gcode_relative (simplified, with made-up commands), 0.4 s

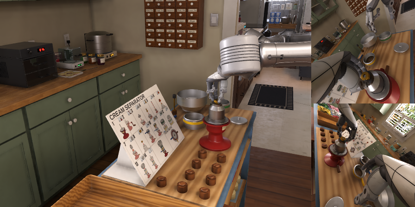R 523 -188 267, 0 0 -100, 77 64 0, 83, tips 10 1 134, 26 100 135, 7 101 136, -11 43 71. L 536 65 241, 0 3 -100, -75 66 2, 20, tips 16 -33 134, 26 -70 136, 6 -67 134, -11 -45 62. Base. Camera 266 1254 679, 41 -84 -35, -90 -43 -2

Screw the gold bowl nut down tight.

T1 G91 G1 X0.2 Y-0.6 Z-0.3 A0.0 B0.0 C0.0 S83.5
T2 G91 G1 X0.0 Y-0.1 Z-0.8 A-0.6 B0.4 C-31.5 S5.2
T2 M100 (thumb) -0.9 -1.5 -0.2
T2 M100 (ring) 0.0 -2.2 -1.1
